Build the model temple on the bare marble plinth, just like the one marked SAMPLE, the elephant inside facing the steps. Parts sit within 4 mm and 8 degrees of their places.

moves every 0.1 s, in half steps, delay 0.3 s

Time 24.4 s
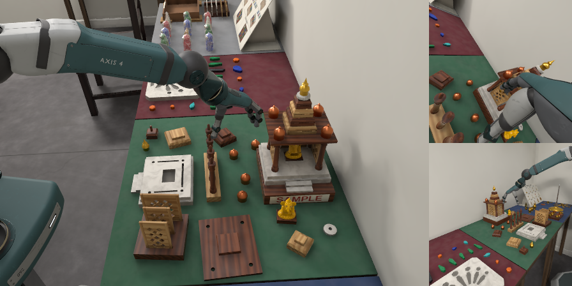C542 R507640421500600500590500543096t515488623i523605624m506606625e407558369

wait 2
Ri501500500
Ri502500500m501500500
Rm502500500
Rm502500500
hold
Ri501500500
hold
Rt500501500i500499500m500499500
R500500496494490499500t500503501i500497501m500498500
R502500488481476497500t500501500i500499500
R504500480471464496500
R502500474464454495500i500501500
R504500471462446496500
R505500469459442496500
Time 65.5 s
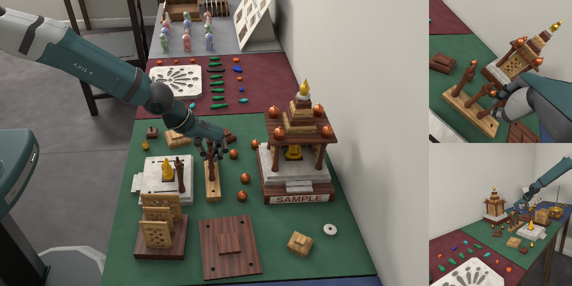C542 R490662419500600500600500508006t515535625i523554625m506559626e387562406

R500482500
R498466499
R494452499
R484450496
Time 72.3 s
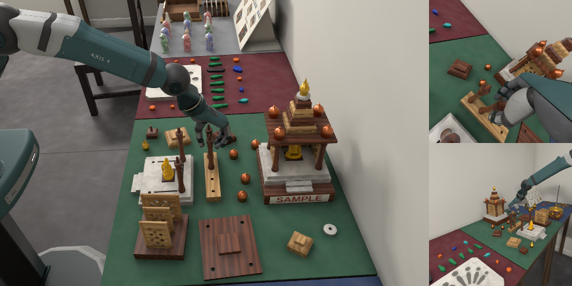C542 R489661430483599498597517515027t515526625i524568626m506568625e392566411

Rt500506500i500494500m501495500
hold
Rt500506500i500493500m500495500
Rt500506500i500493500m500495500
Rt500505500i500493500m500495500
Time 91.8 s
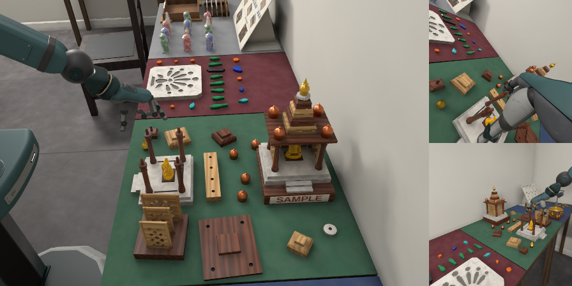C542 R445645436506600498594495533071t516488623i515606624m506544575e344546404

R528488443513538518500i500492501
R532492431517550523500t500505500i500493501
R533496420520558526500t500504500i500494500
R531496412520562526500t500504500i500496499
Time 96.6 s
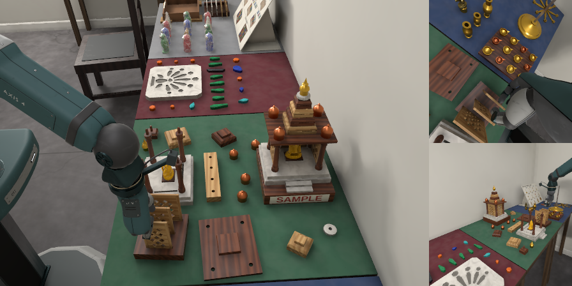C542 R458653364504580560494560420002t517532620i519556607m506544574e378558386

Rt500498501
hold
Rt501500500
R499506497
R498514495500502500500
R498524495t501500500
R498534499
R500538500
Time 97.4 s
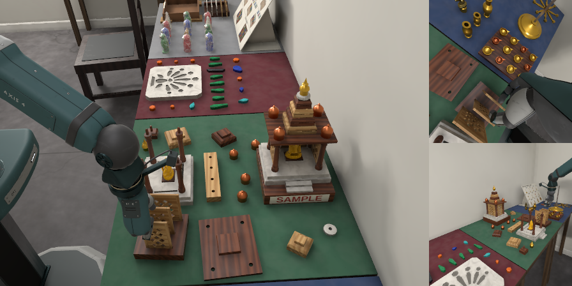C542 R458654364504580560494560420006t517529623i519556607m506544574e378558386

R499536502t501500500
R500522504
R501508507499498497500
R502500505
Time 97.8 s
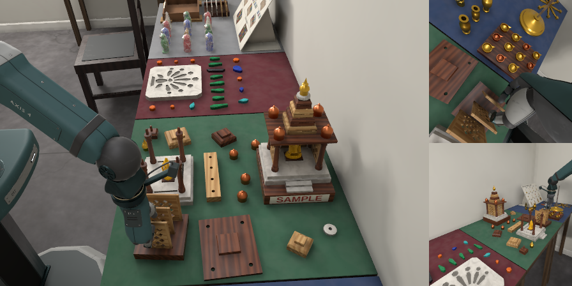C542 R457661363504580560493560420006t517529623i519556607m506544574e381559385

hold
R500500500
hold
Rt500495501
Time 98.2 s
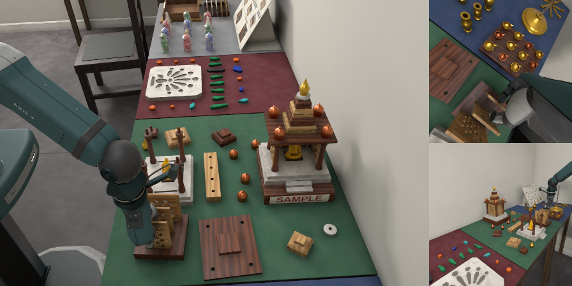C542 R458663365505580560495560420006t518529623i519556607m506544574e381560385

Rt501506500
Rt501509499
hold
Rt501509498
Rt501509498
Rt501509498
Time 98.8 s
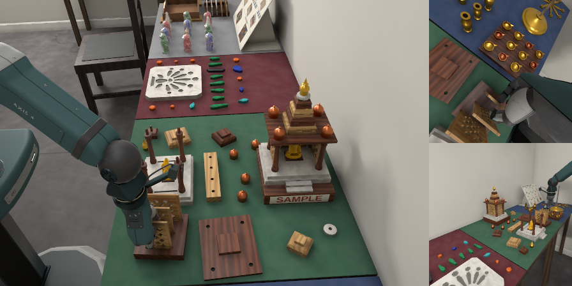C542 R458663365505580560495560420001t519534623i519556607m506544574e381560385

Rt501509497
Rt502509497
hold
hold
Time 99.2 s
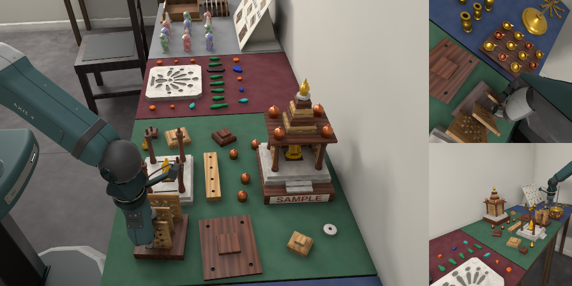C542 R458663365505580560495560420000t520543621i519557607m506544574e381560385

R500482500
R500462500
R500444500t501506498i500497500
R499434502
R500416500
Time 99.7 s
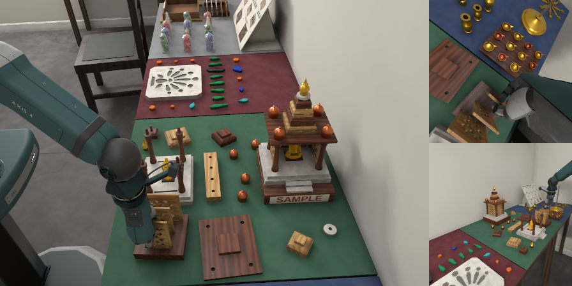C542 R458660364505580560495560420000t520545621i519558608m506544574e381559385

R499400502
R502398510501498503500
R505412525
R506440553500496500500
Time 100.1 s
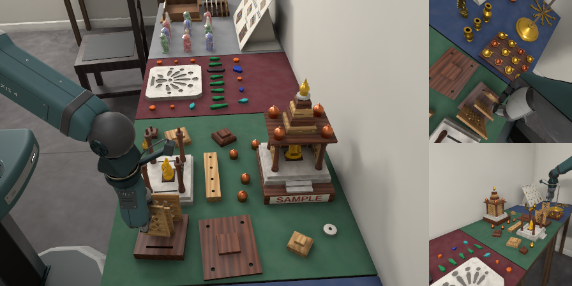C542 R458645365505580560495560420000t520545621i518558608m506544574e376556387

R508468579500492500500
R505490598500490500500
R502510603500490500500
R498534594500492500500
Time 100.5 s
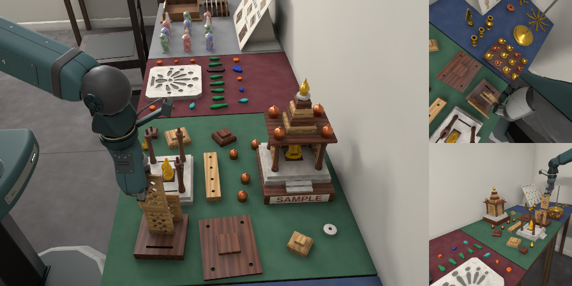C542 R458629372504580560496560420000t520545621i518558608m506544574e371553391

R496558575500494500500
R498582551500496500500
R497594532
R497582514500498500500
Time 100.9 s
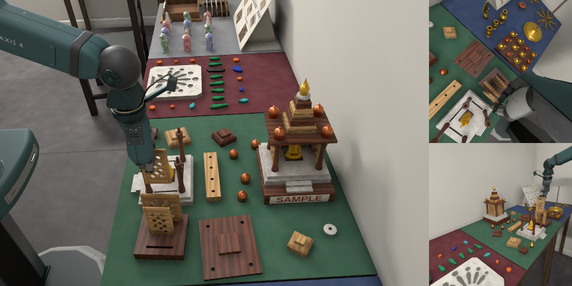C542 R458633393499580560502560420000t520545621i518558608m506544574e369552397

R497560505
R499532502500500500500
R500510500
hold
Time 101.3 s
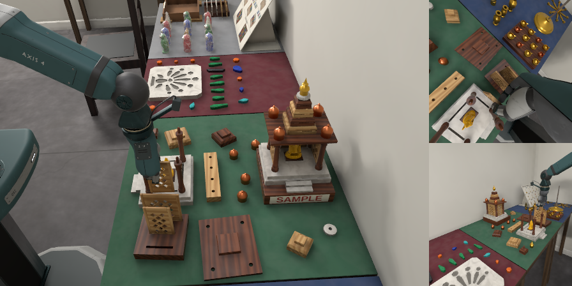C542 R457650399498580560503560420000t520545621i518558608m506544574e373553398

hold
hold
R501504516500498500500
R501508532499496497500
R501514537499494497500
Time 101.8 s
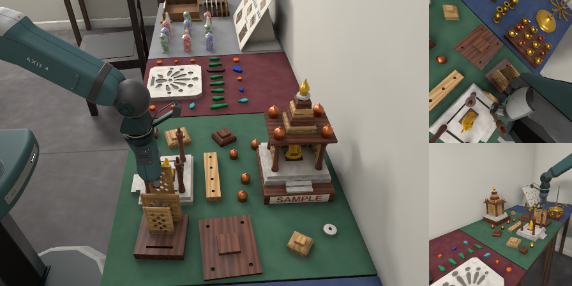C542 R457653399498580560503560420000t520545621i518558608m506544574e375554398

R498514529
R500510513500498500500
R500504504
hold
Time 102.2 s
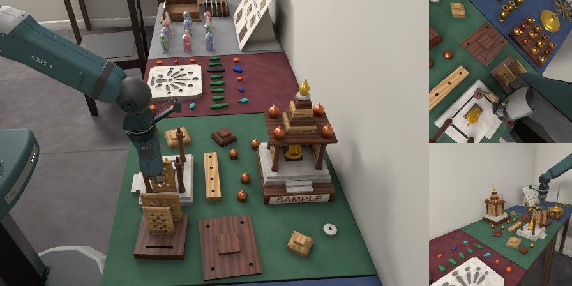C542 R457655405497580560506560420000t520545621i518558608m506544574e375554400

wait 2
R500502500
R502508501
R500512500
R500508500
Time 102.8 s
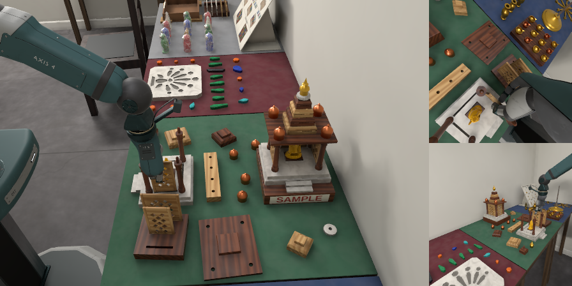C542 R457656406497580560506560420000t520545621i518558608m506544574e375554400

hold
R500500500
hold
R500502500t502506497
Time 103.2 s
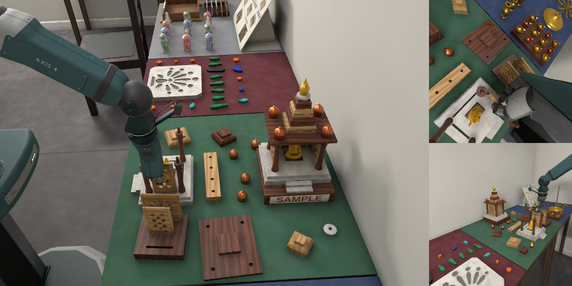C542 R457658406497580560506560420000t520545621i518558608m506544574e376555400

R501508507t502504499i500498500
R501512516501498498500
R500510509
R498506499500500500500t502504498
R500502496500502500500
hold
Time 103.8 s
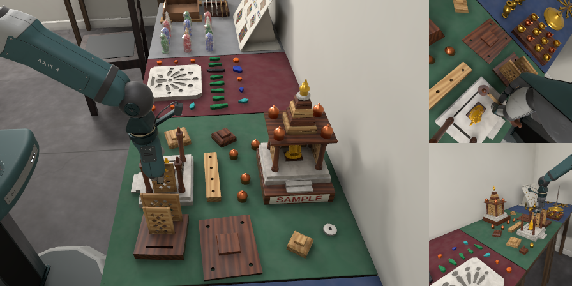C542 R458659408497580560507560420000t521544622i518558609m506544574e377555401

R500500500
hold
Rt502499500i500499500
Rt501499500i500500501
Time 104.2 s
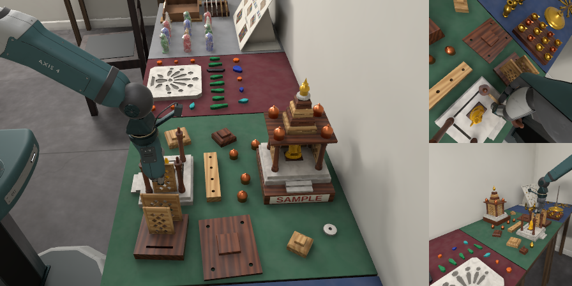C542 R458660407498580560507560420000t521544622i518558609m506544574e377555401

Ri500500501
Rt500499500i500500499
Ri500500499
hold
Rt500499500
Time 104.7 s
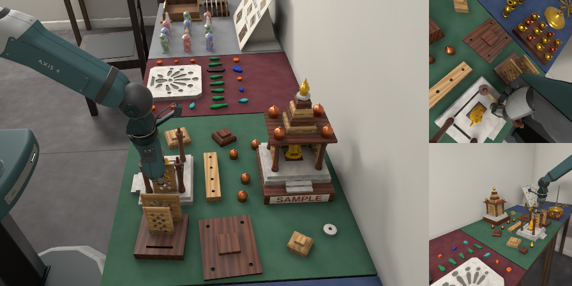C542 R457660407498580560507560420000t522542622i518558610m506544574e377555401

Rt500499500
Rt500499500
Rt500499500
Rt500499500
Rt500499500
Rt500499500
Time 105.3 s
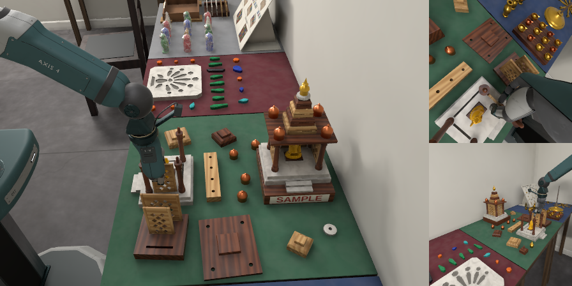C542 R457660407498580560507560420000t522541622i518558608m506544574e377555401

R500498500t493486502
R499486497
R499470497
R500458496t498496501
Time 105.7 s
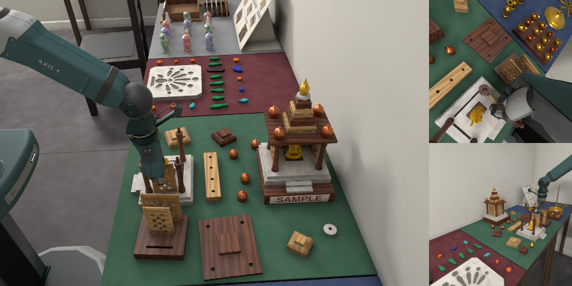C542 R457660407498580560507560420000t522539622i518558609m506544574e377555401

R502454492500494500500
R507466488500470500500
R507480486499446502500
R510492485499432502500
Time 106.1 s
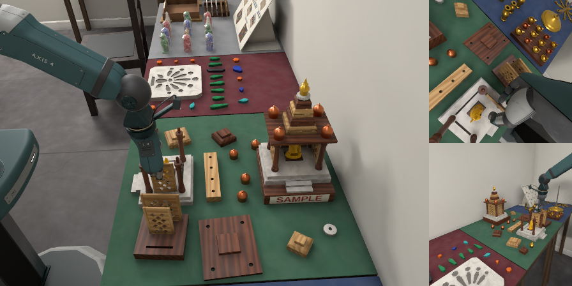C542 R457653407497580560507560420009t515526624i518558609m506544574e374554401

R511496483499428502500
R509496482498428499500
R509496482498426499500
R508498484500426500500
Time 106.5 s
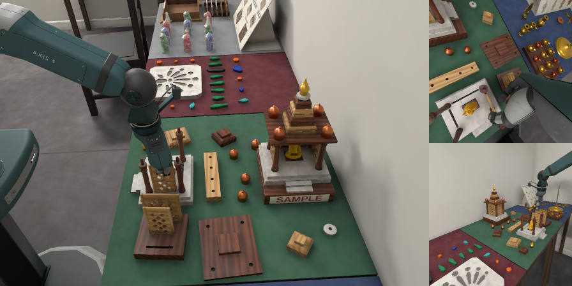C542 R458649403474580554537560429009t515527625i518558609m506544574e376555400

R507500486499426502500
R505500487499428502500
R503498486500428500500
R503498486500426500500
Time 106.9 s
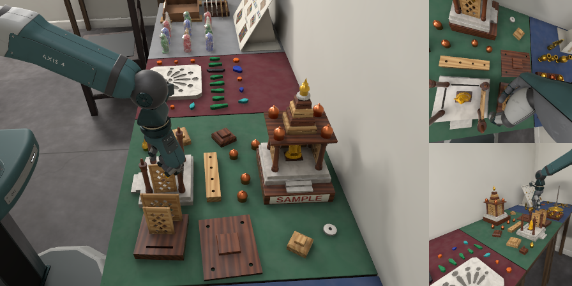C542 R459649399450581532568559457009t515526625i518558609m506544574e380557398

R503500486500426500500
R502502488500426500500
R500502487500428500500
R499500486500428500500
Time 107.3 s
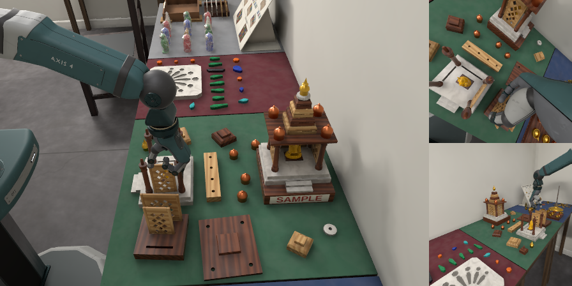C542 R460648395441581502580559497009t515526625i518558609m506544574e384559398

R499500486500426500500
R497502485499426502500
R497504485499428502500
R495504484500428500500
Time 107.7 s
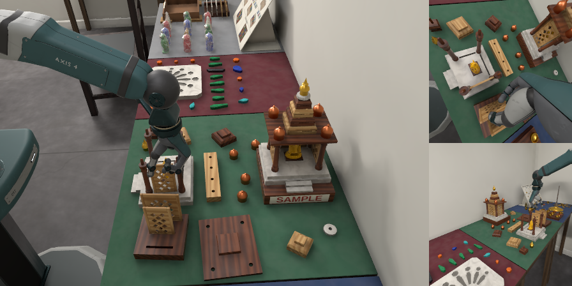C542 R460649391448580471571559538009t515526625i518558609m506544574e385560398

R495504484500428500500
R492508485499428502500
R494512486499430502500
R496516486500446500500
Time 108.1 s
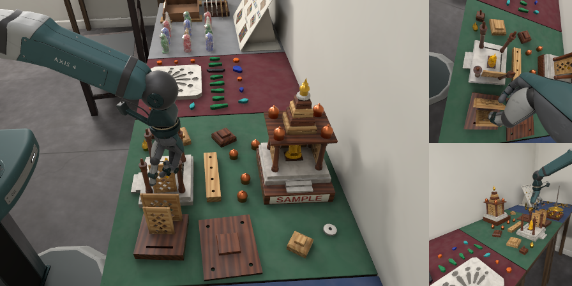C542 R460650387470580448542560568009t515526625i518558609m506544574e385560398

R497516489500464500500
R498512495
R501504498500494500500
hold
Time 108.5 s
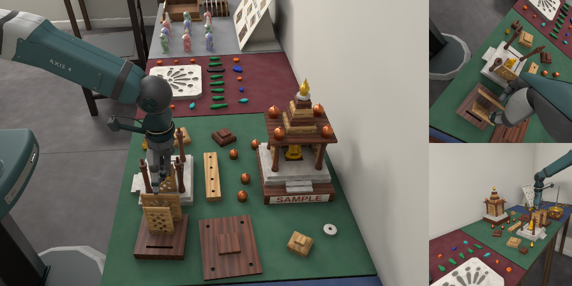C542 R460652383494580440508560579009t515526625i518558609m506544574e383559398

hold
R499516502500502500500
R499534502
R499542502501502503500
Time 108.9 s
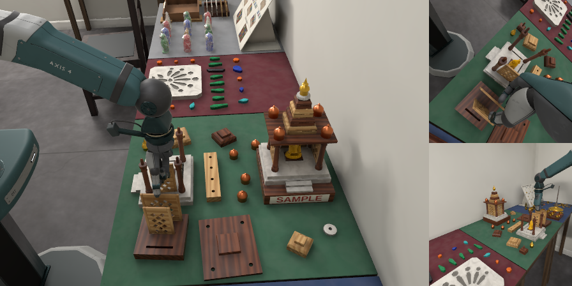C542 R460653383497580440504560580009t515526625i518558609m506544574e383559398

R498540499
R498526495
R498510492
hold
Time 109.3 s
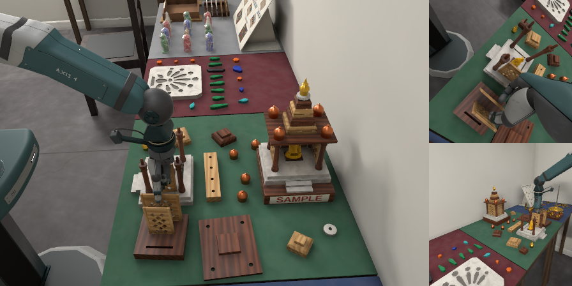C542 R460660383496580440504560580009t515526625i518558609m506544574e385560398

R501500498
R501500498500502500500
hold
hold
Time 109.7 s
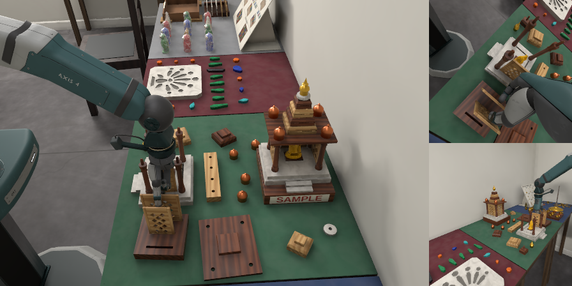C542 R460662382496580440504560580009t515526625i518558609m506544574e387561397

Rt500498500
Rt499507499
Rt500510498
Rt500510498
Rt501510498
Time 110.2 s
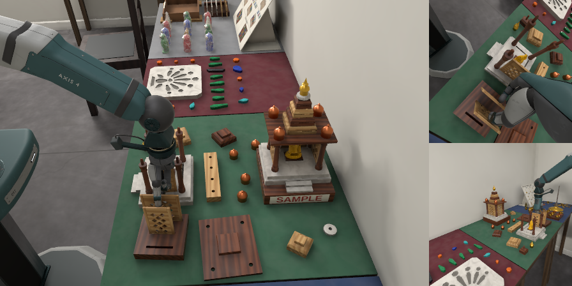C542 R460662382495580440505560580010t515526625i518558609m506544574e387561397

Rt501509497
Rt502509497
Rt502509497
Rt502509497
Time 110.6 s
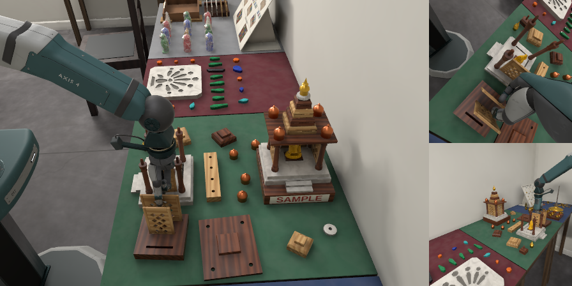C542 R460662382495580440505560580000t515538622i518558609m506544574e387561397

hold
Rt501507498
Rt500506498i500498500
R500498500
R500482500
R502466501
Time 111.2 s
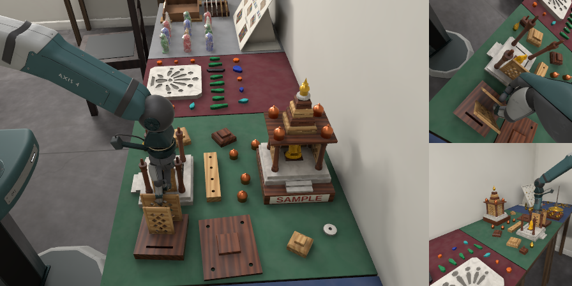C542 R460662382495580440505560580000t516545621i518559609m506544574e387561397

R511460501
R524466501500502500500
R550478504500514500500
R571488506501532498500
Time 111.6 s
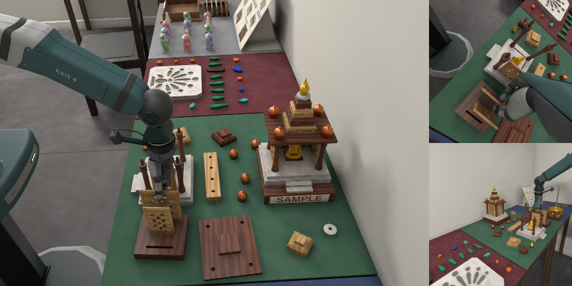C542 R460657382495580440505560580000t516545621i518560609m506544574e385560397

R586494509499544497500
R585496511499550497500
R577496516501554498500
R568498520501554498500
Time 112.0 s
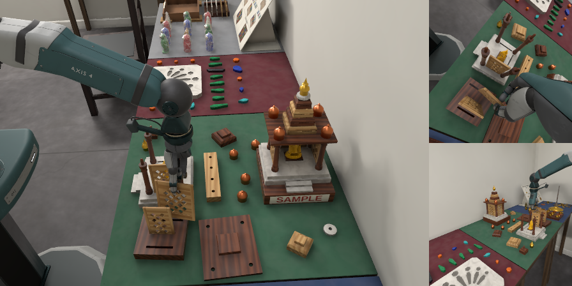C542 R471653383486580441518560578000t516545621i518560609m506544574e391564397

R558500524499554497500
R547500527500554496500
R532500533500554496500
R519500542501554498500
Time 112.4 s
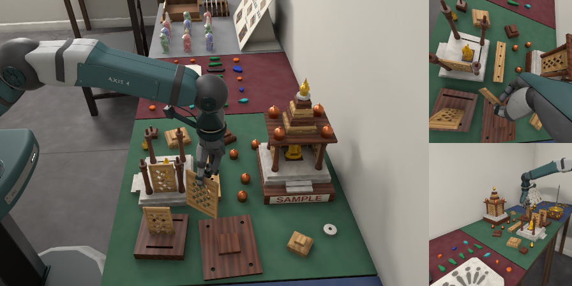C542 R486652387466580451546560565000t516545621i518560609m506544574e405578397

R502498548501554498500
R488498552501554498500
R474498558502554496500
R461498565502554496500
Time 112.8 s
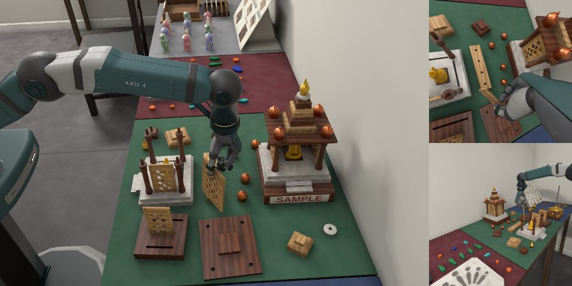C542 R491652396450581468569559542000t516545621i518560609m506544574e411586399

R450498569501550498500
R444498568503542499500
R451498558501524498500
R463498544501506498500
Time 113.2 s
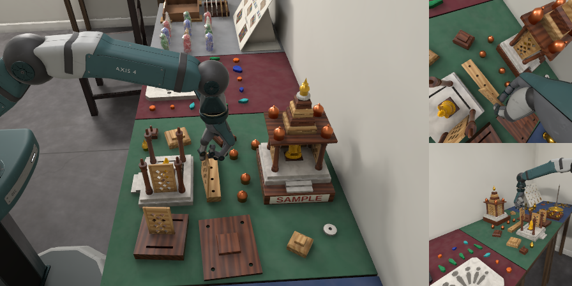C542 R485652409444582490581557513000t516545621i518560609m506544574e405578403

R480500525500498500500
R494500508
hold
hold
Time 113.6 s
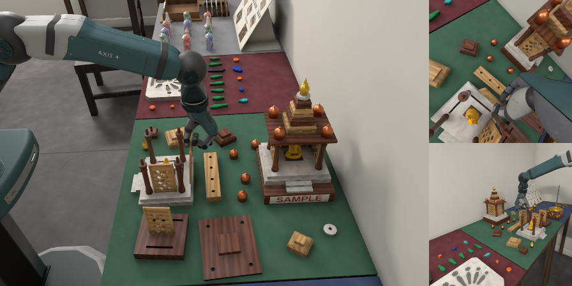C542 R475652421444583499583556502000t516545621i518560609m506544574e397569408

R482504500500498496500
R464508499501496494500
R461512502502496492500
R470516500501496494500
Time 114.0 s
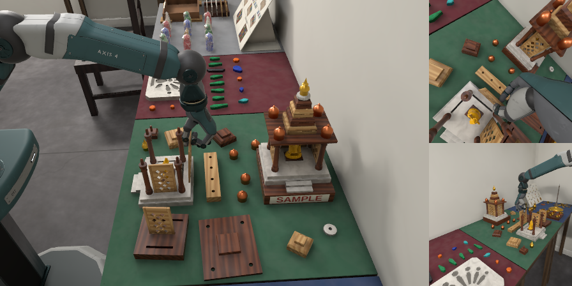C542 R475652421444583499583556503000t516545621i518560609m506544574e396569408

R485512499
hold
R500500500
hold
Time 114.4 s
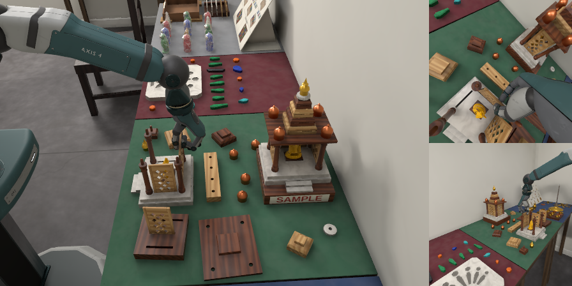C542 R468655421448585497585552505000t516545621i518560609m506544574e389563408

hold
R502500501501500498500
R501500503500500496500
R501506503
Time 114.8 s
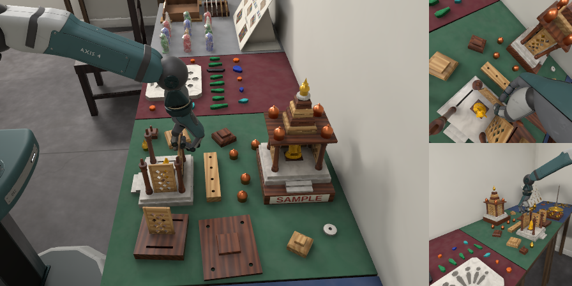C542 R468656421448585497585552505000t516545621i518560609m506544574e389563408

R500512500
R500512500
hold
hold
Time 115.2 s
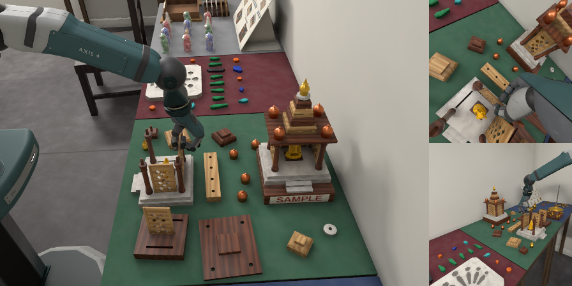C542 R468656421449586497586551506000t516545621i518560609m506544574e388562408

hold
R498506499501500498500t502505498
R496514500t502503499i500498500
R495512502501500498500
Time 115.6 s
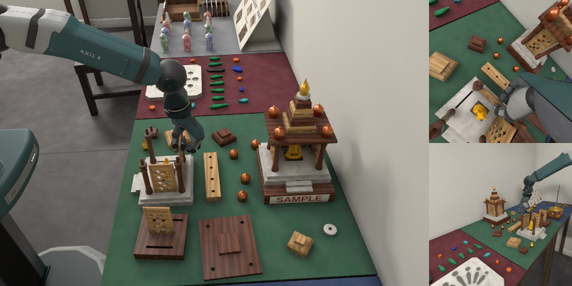C542 R468657421449586497586551506000t516545621i518560609m506544574e389563408

hold
Ri500499499
hold
Rt502499500i500500501
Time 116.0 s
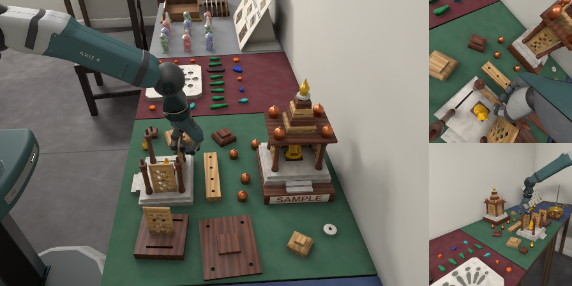C542 R467659421450587498587550506000t517545621i518559610m506544574e389563408

Rt501499500i500500501
hold
Rt500499500
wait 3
Rt500499500
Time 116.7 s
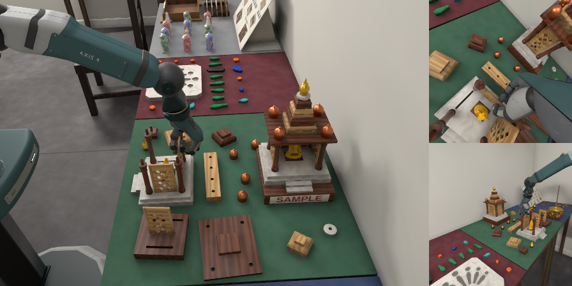C542 R467659422450587498587550506000t518543621i518560610m506544574e389562408

hold
Rt500499500
Rt500498500
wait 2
R503486499t498486503
R503470499
R500454496
R495446488500498500500
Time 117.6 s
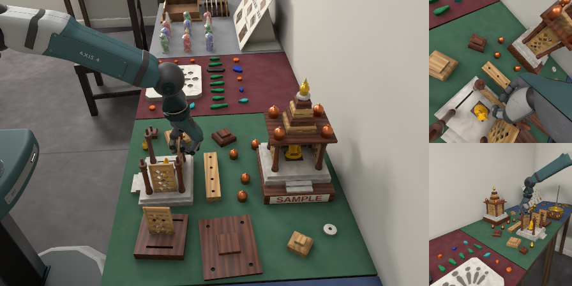C542 R467659422450587498587550506000t517540621i518560610m506544574e389562408

R482450470497480501500
R469462452494458503500
R463476437493442505500
R460486431492436507500
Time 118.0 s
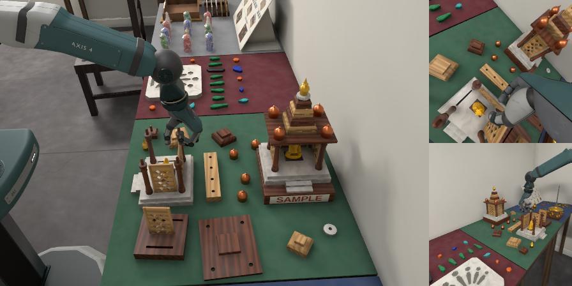C542 R467650420451587496587549507010t515527624i518560610m506544574e386560407

R463494428492432507500
R468498429494430508500
R478500430494430506500
R487502430494432506500
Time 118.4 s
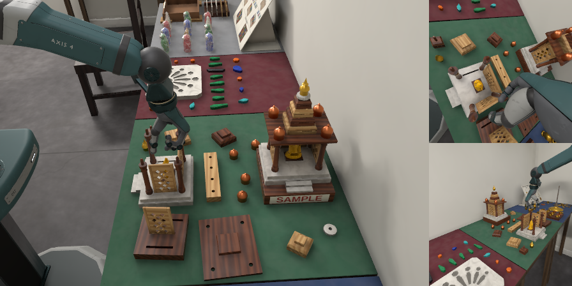C542 R459645406455585471575553539010t515527624i518560610m506544574e380557404

R498506427496432507500
R506512424498432508500
R512520427499432506500
R512528434500438504500
